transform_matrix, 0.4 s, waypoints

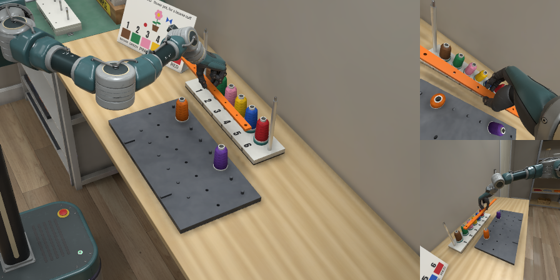R 589 -270 1015, -1 1 -100, 100 4 -1, 18, tips 15 29 124, 24 62 125, 6 62 125, -10 43 56, -22 42 51. Base. Camera -129 -1621 2140, 35 66 -67, 89 -45 2
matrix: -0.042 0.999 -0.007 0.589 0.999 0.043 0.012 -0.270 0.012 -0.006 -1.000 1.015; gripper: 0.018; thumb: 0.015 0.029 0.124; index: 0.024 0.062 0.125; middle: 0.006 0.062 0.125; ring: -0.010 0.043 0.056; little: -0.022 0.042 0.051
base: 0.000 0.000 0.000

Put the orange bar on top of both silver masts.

matrix: -0.034 0.999 -0.003 0.718 0.999 0.034 0.007 -0.229 0.007 -0.002 -1.000 1.107; gripper: 0.003; thumb: 0.015 0.040 0.121; index: 0.023 0.056 0.123; middle: 0.006 0.056 0.123; little: -0.022 0.041 0.051
